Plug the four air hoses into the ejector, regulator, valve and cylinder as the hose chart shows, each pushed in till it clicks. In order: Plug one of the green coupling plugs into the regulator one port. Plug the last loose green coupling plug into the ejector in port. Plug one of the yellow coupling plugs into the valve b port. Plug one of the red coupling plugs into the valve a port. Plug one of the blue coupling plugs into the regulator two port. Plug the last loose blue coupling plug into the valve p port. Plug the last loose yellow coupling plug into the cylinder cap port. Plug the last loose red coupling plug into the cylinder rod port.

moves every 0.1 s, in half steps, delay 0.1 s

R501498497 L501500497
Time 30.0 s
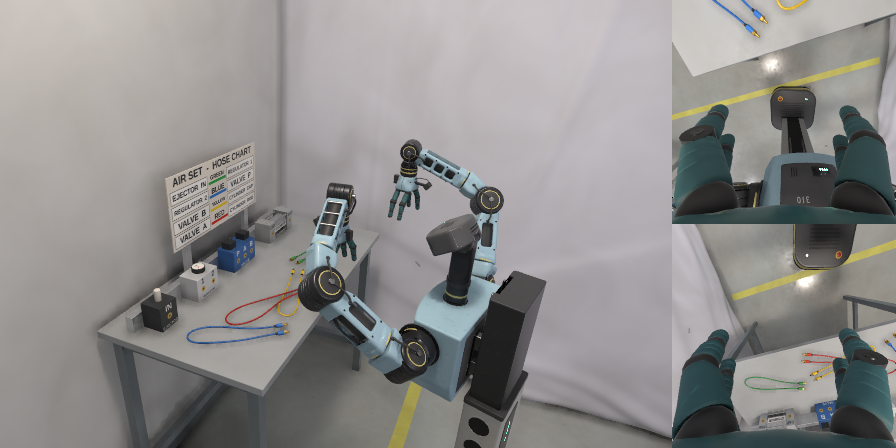C525 R569661624500600500439500421112t519434631i519566631m481566631r481434631e632640598 L509674547500600500561500579112t519566631i519434631m481434631r481566631e499655480

R501496497 L501496497
R501490497e498490501 L501490497e501492502
R501480497e498480501 L501478497e500480500
R501466497e498466501 L501468497e498468501
R501456497e498456501 L501456497e498456501
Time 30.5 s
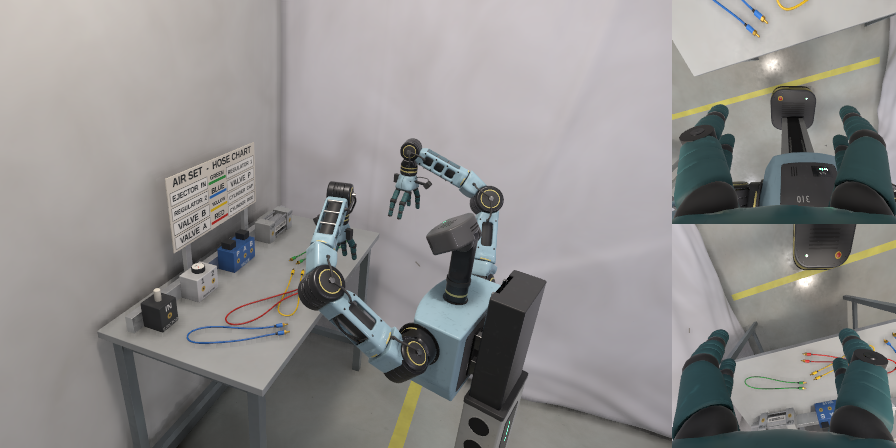C525 R569659624500600500439500421112t519434631i519566631m481566631r481434631e632637598 L509672547500600500561500579112t519566631i519434631m481434631r481566631e499652480

R501444497e496448499 L501446497e501448502
R501436497e493444498 L501436497e503444503
R501434497e493444498 L501434497e503444503
R501436496e493444498 L501436497e503444503
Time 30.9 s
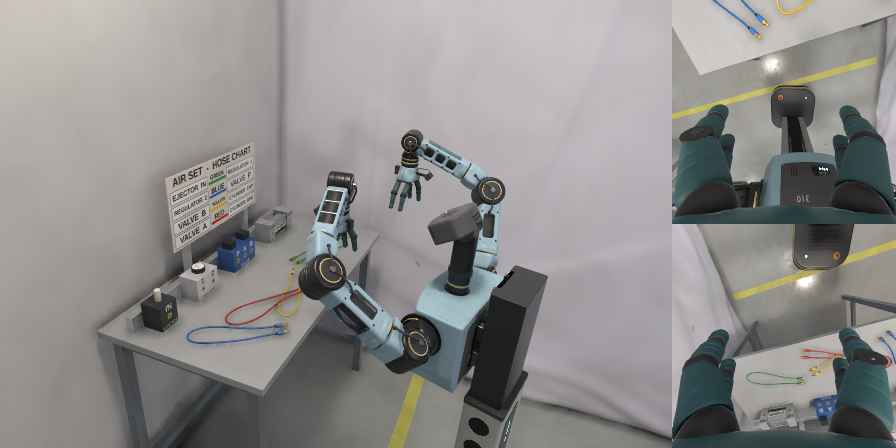C525 R569649624500600500439500421112t519434631i519566631m481566631r481434631e632628597 L509663547500600500561500579112t519566631i519434631m481434631r481566631e500643480

R501444496e496446501 L501444497e501446502
R501446497e498446501 L501446497e500448500
R501446497e498446501 L501446497e498448501
R501444497e498446501 L501444497e500446500
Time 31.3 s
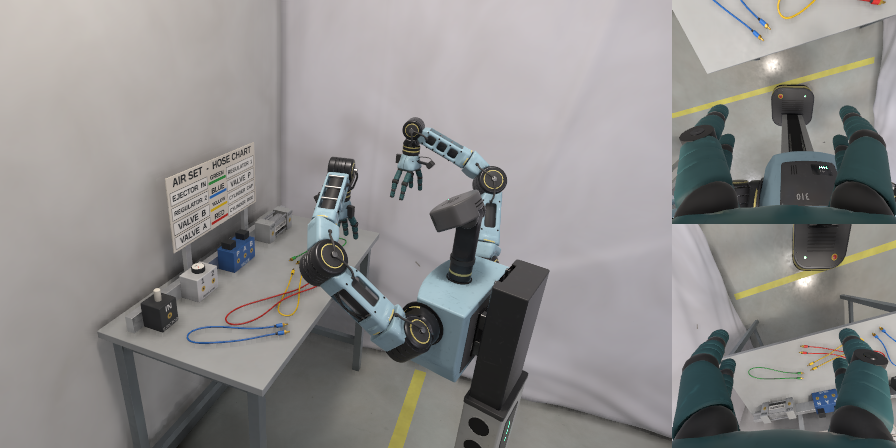C525 R569641624500600500439500421112t519434631i519566631m481566631r481434631e632621597 L509654547500600500561500579112t519566631i519434631m481434631r481566631e500636480

R501446497e498446501 L501446497e500446500
R501444497e498446501 L501446497e500446500
R501444497e496446501 L501444497e501446502
R501444497e498446501 L501446497e498448501
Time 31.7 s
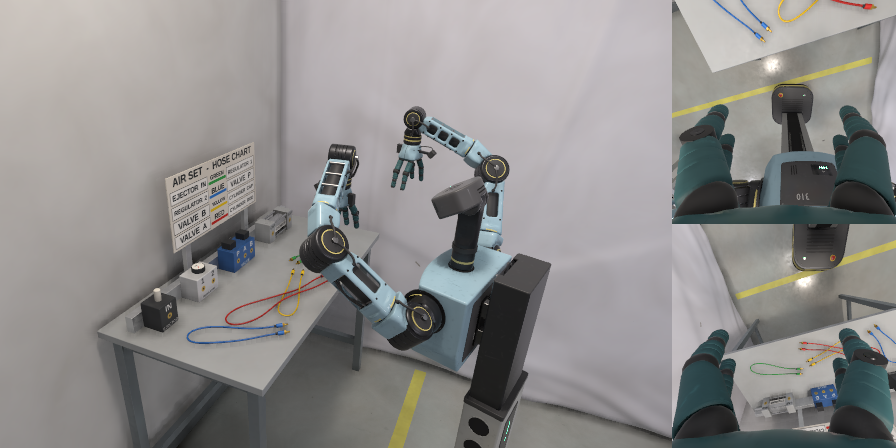C525 R569631624500600500439500421112t519434631i519566631m481566631r481434631e632610597 L509644547500600500561500579112t519566631i519434631m481434631r481566631e500625480

R501444497e498446501 L501444497e498448501
R501444497e498446501 L501444497e498446501
R501444497e498446501 L501444497e500446500
R501446497e498446501 L501446497e500446500
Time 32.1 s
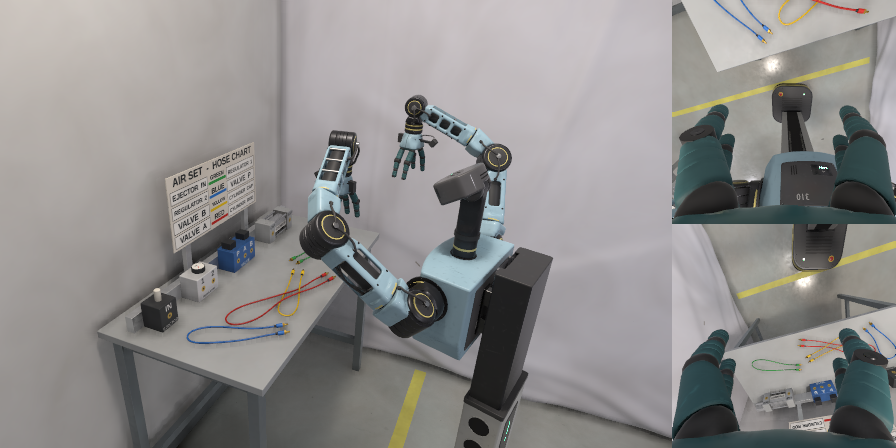C525 R569622624500600500439500421112t519434631i519566631m481566631r481434631e632603597 L509636547500600500561500579112t519566631i519434631m481434631r481566631e500618481

R501446497e498446501 L501448497e498448501
R501446496e498446501 L501446496e498448501
R501444496e498446501 L501444496e500446500
R502444495e498446501 L501444497e501446502
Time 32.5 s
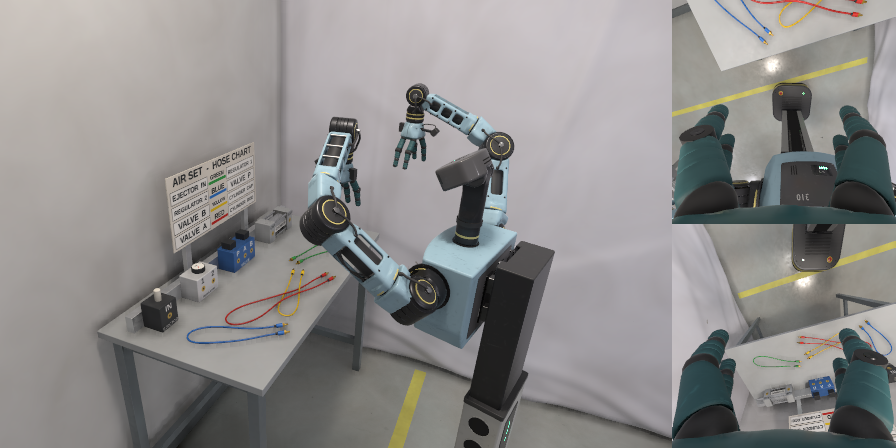C525 R569612624500600500439500421112t519434631i519566631m481566631r481434631e632591597 L509626547500600500561500579112t519566631i519434631m481434631r481566631e500607480

R503444497e498446501 L501444497e501446502
R503448497e498446501 L501448497e498448501
R501454497e501448504 L501454497e497450499
R501464497e504454505 L501464497e495458498
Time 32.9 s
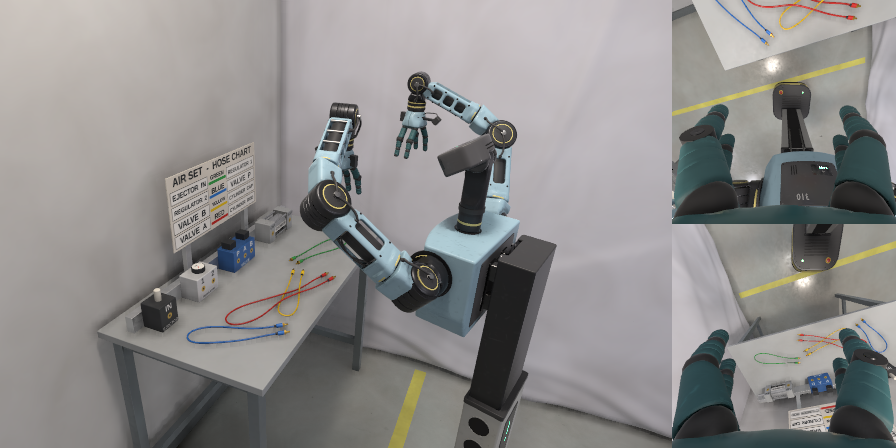C525 R569603624500600500439500421112t519434631i519566631m481566631r481434631e632582597 L509617547500600500561500579112t519566631i519434631m481434631r481566631e500598480

R501474497e501468504 L501476497e495470498
hold
hold
hold
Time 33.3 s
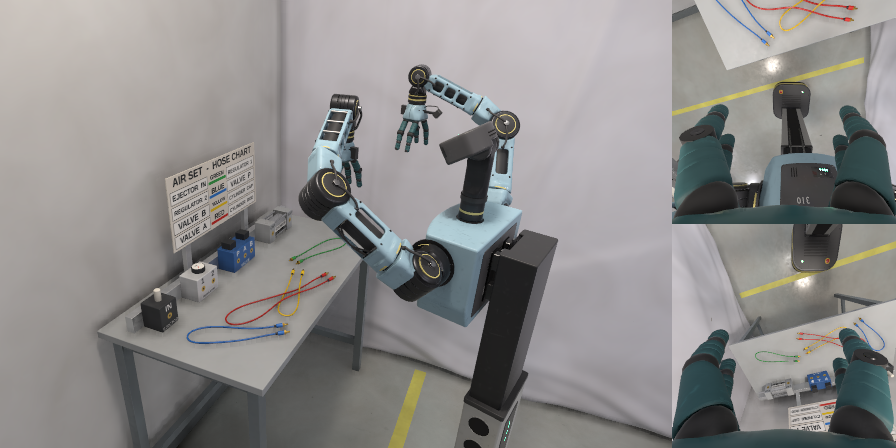C525 R569600624500600500439500421112t519434631i519566631m481566631r481434631e633578598 L509613547500600500561500579112t519566631i519434631m481434631r481566631e499594480

hold
B502499504
B507497512
B513494524
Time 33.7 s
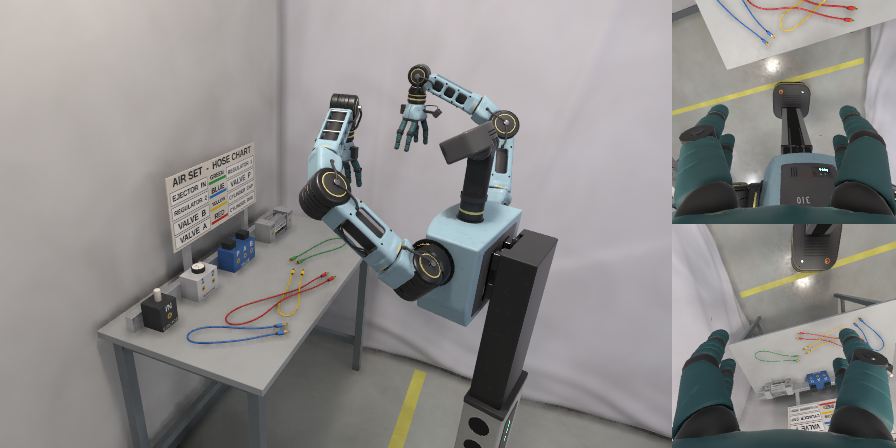C525 R567599624500600500440500420112t519434631i519566631m481566631r481434631e630578599 L508613546500600500560500580112t519566631i519434631m481434631r481566631e499594480

B520492535
B526490546
B531488555
B535486563
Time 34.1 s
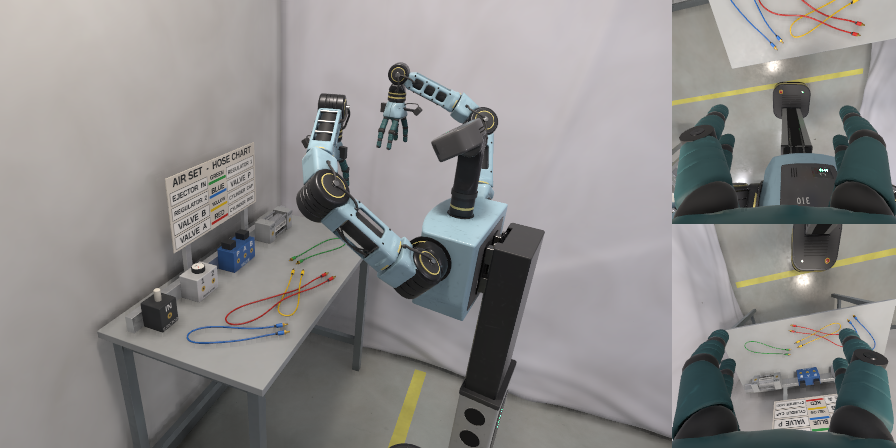C525 R545599629500600500451500413112t519434631i519566631m481566631r481434631e611578612 L497613544500600500549500587112t519566631i519434631m481434631r481566631e497594476

B539485569
B542484574
B544484578
B545484579
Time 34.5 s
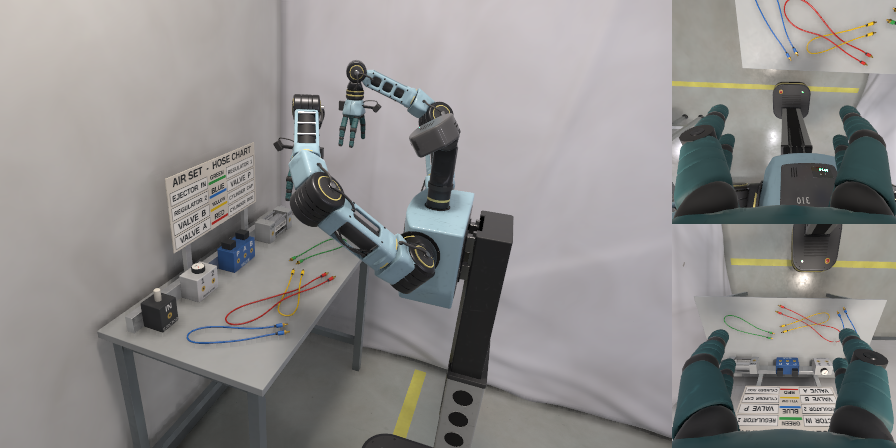C525 R509599629500600500471500404112t519434631i519566631m481566631r481434631e577578627 L480613536500600500528500596112t519566631i519434631m481434631r481566631e495594469

B545484578
B543484576
L504498494 B541485573
B538486568
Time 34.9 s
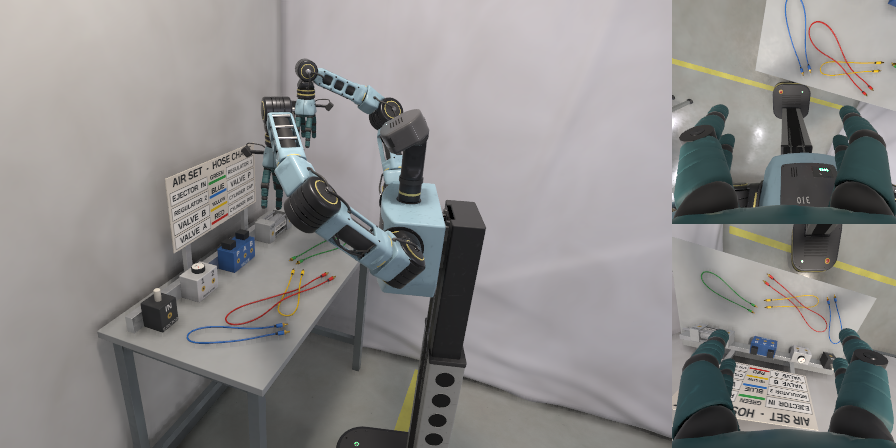C525 R470600621500600500494500400112t519434631i519566631m481566631r481434631e538578635 L464613523500600500506500600112t519566631i519434631m481434631r481566631e494594462

B534487560
B528488551
B523490542
B518493532
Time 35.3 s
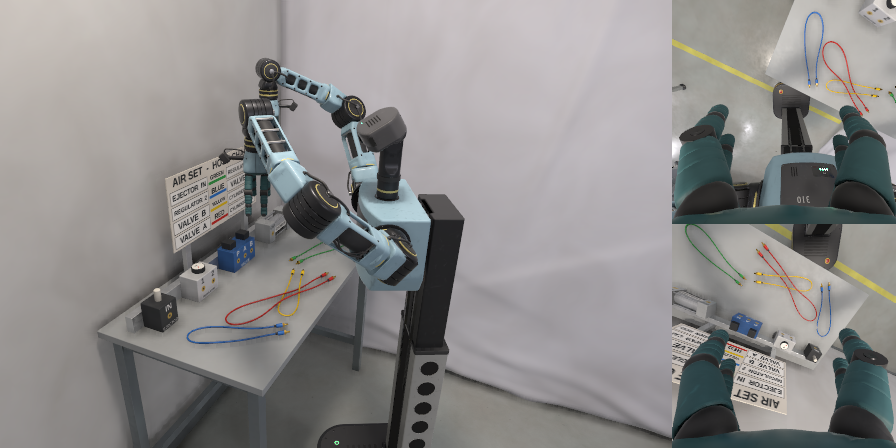C525 R446600610500600500510500401112t519434631i519566631m481566631r481434631e511578635 L455613512500600500490500599112t519566631i519434631m481434631r481566631e495594457

B511495520
B505498509
hold
hold
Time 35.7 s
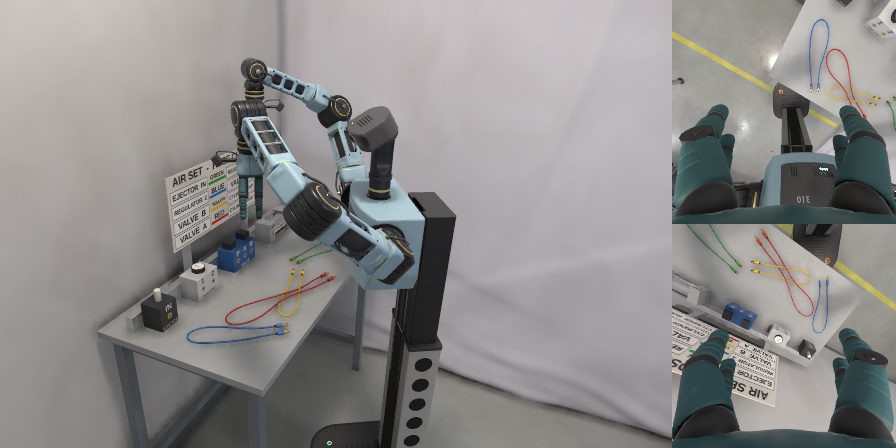C525 R441599607500600500514500401112t519434631i519566631m481566631r481434631e504578634 L453613510500600500486500599112t519566631i519434631m481434631r481566631e495594456

hold
hold
hold
hold
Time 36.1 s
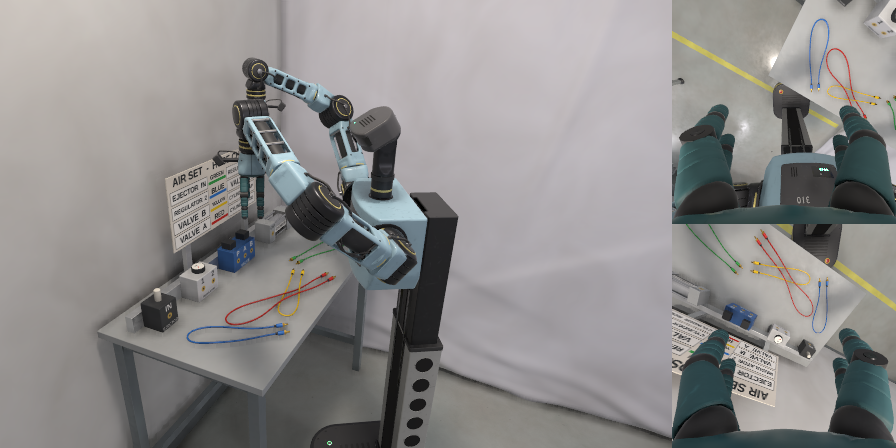C525 R441599607500600500514500401112t519434631i519566631m481566631r481434631e504578634 L454613510500600500486500599112t519566631i519434631m481434631r481566631e495594456

hold
hold
hold
hold
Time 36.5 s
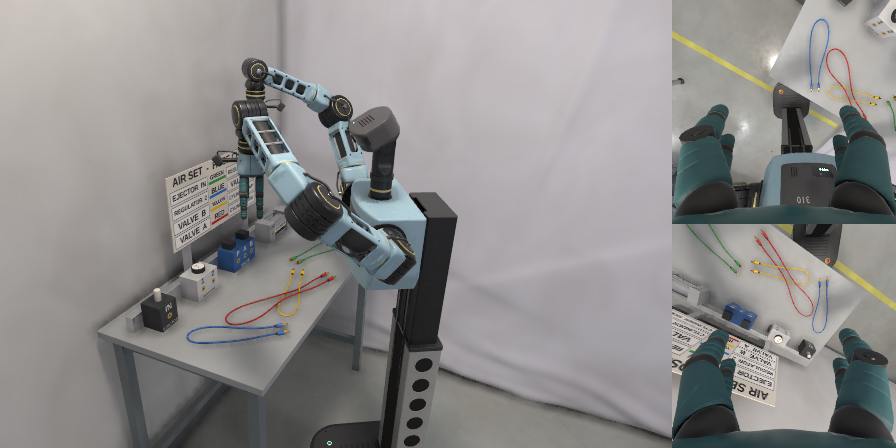C525 R441599607500600500514500401112t519434631i519566631m481566631r481434631e504578634 L454613510500600500486500599112t519566631i519434631m481434631r481566631e495594456

hold
hold
hold
hold
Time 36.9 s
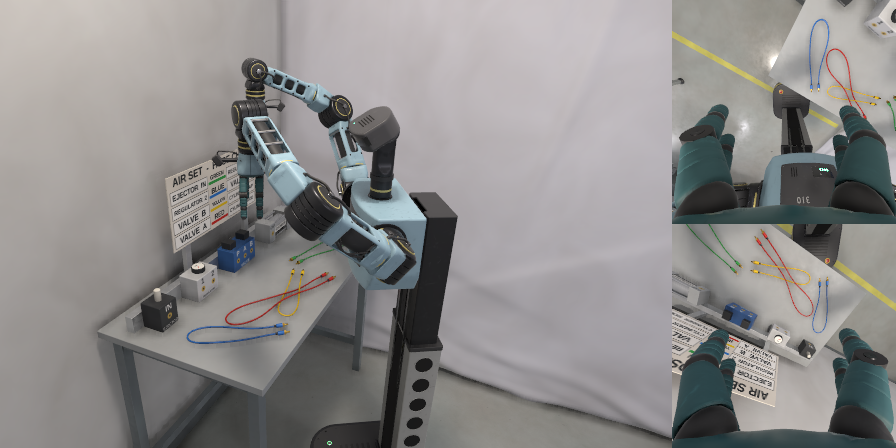C525 R441599607500600500514500401112t519434631i519566631m481566631r481434631e504578634 L453613510500600500486500599112t519566631i519434631m481434631r481566631e495594456

R504498501
R501500510501500502500
R497506528501502504500
R492512556503504508500e516504516
R489520586503506509500e529504522
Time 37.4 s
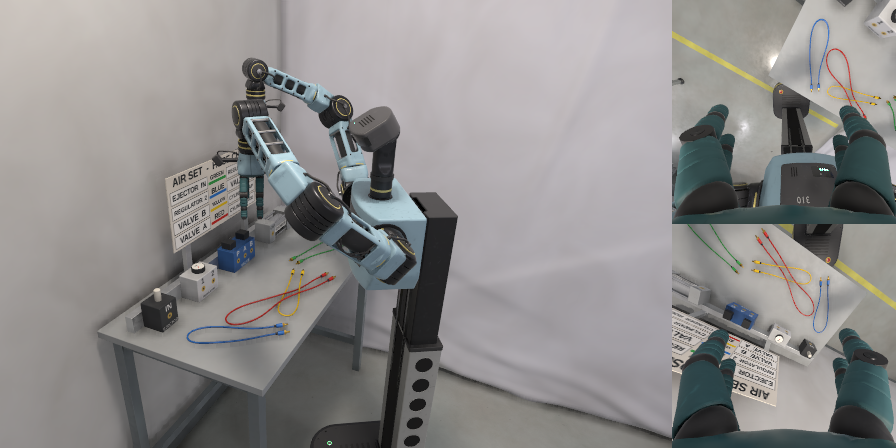C525 R440600609499600500513500401112t519434631i519566631m481566631r481434631e505579635 L454613509500600500486500599112t519566631i519434631m481434631r481566631e495594456

R489528616506508513500e537506528
R494538644509508514500e545512538
R501554669511506513500e550520546
R512572690512504511500e555528551
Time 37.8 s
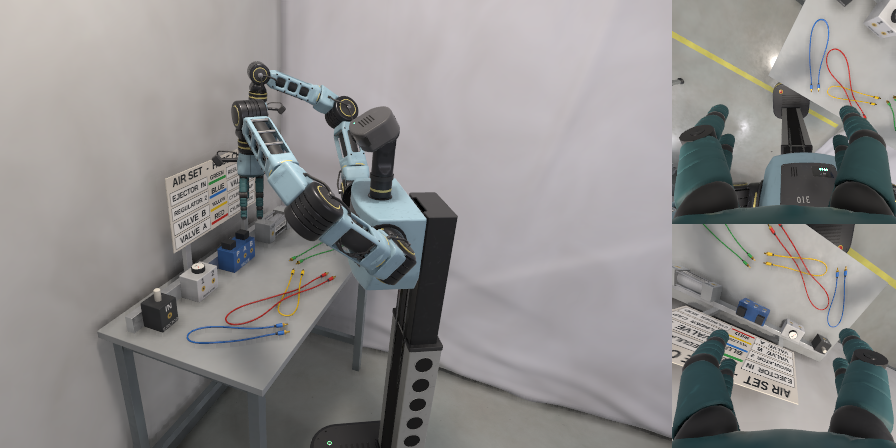C525 R438604626493600502509503400112t519434631i519566631m481566631r481434631e510580640 L454613510500600500486500599112t519566631i519434631m481434631r481566631e495594456

R527594702513502506500e559536554
R543618705511496502500e561544555
R557644698510490499500e562554557
R571670681509482495500e557562556
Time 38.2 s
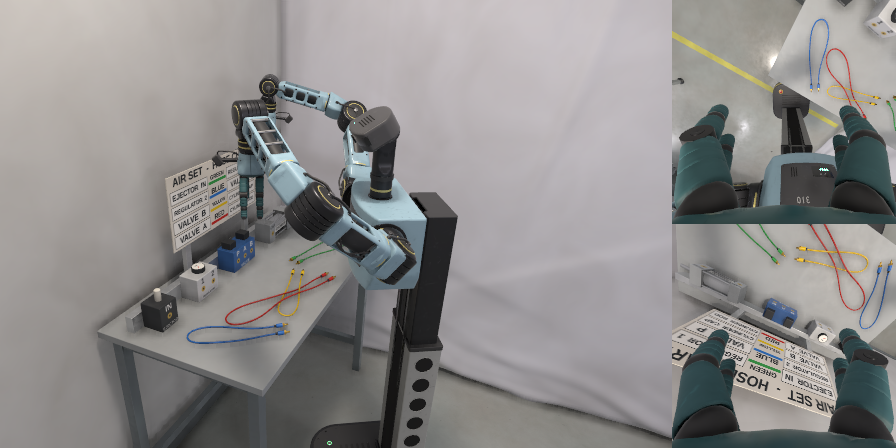C525 R440619659488599507508508401112t519434631i519566631m481566631r481434631e520586649 L454613510500600500486500599112t519566631i519434631m481434631r481566631e495594456

R579692657507474489500
R583710624506466485500
R580718587503458484500e538576544
R577720552499452485500e531578540
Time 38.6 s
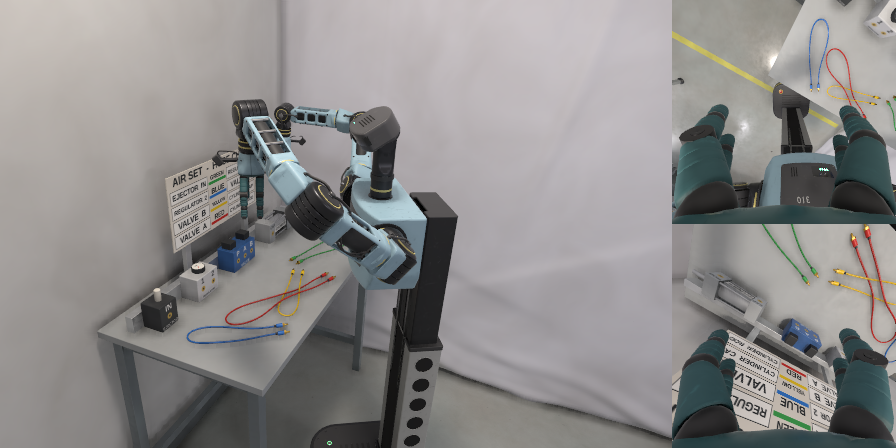C525 R454654689492599508524510404112t519434631i519566631m481566631r481434631e531601660 L454613510500600500486500599112t519566631i519434631m481434631r481566631e495594456

R570712520497446486500e523578536
R562698496495444487500e515574531
R552678478494442489500e508568525
R541654467496446493500e505562520
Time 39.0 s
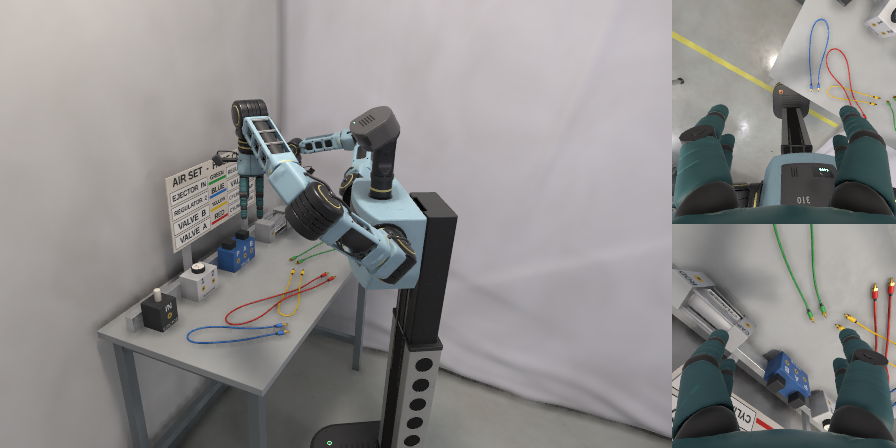C525 R465689694498600504553505415112t519434631i519566631m481566631r481434631e535613666 L454613510500600500486500599112t519566631i519434631m481434631r481566631e495594456

R534628463496450495500e503550514
R528600463495456498500e499540511
R521574468496466499500e498528507
R515548476498476501500e499520504
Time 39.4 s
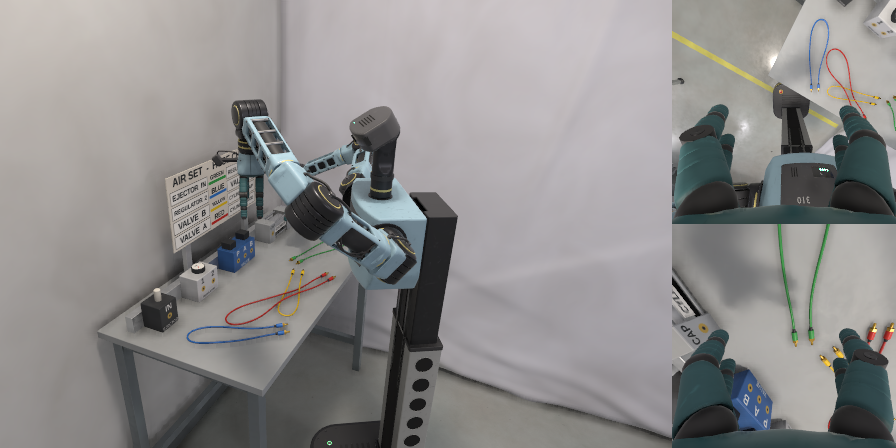C525 R470711688500600501575500434112t519434631i519566631m481566631r481434631e535621668 L454613510500600500486500599112t519566631i519434631m481434631r481566631e495594456

R507526485
R504510492500494500500
hold
hold
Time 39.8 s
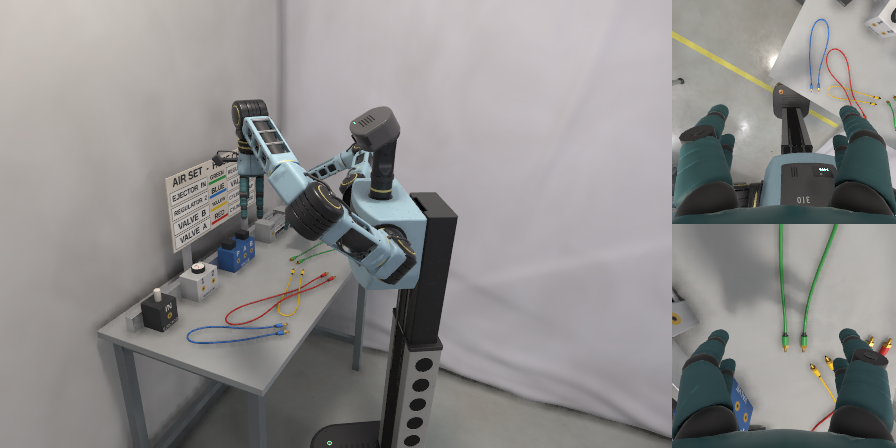C525 R471716686500600500580500440112t519434631i519566631m481566631r481434631e535622668 L454613510500600500486500599112t519566631i519434631m481434631r481566631e495594456

hold
hold
R503498497
R505496496
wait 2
